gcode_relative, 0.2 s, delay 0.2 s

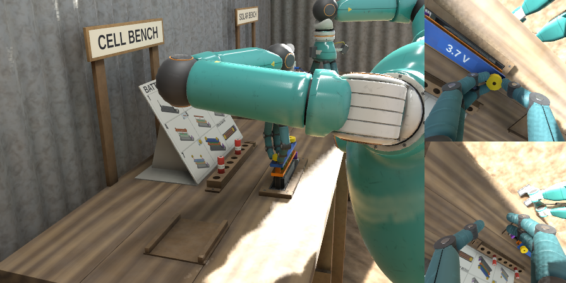R 378 -342 1043, 0 0 -100, -85 53 0, 38, tips 0 -28 145, 12 27 146, -12 27 146. L 339 9 949, 1 -2 -100, -76 65 -2, 16, tips 0 17 145, 12 -17 146, -12 -15 145. Base. Camera -141 905 1322, 58 -76 -31, -80 -59 -4

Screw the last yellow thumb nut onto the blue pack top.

T1 G91 G1 X0.0 Y0.0 Z0.0 A0.0 B0.0 C0.0 S37.5
T2 G91 G1 X0.3 Y-0.6 Z-0.1 A0.5 B-0.2 C-21.9 S1.6
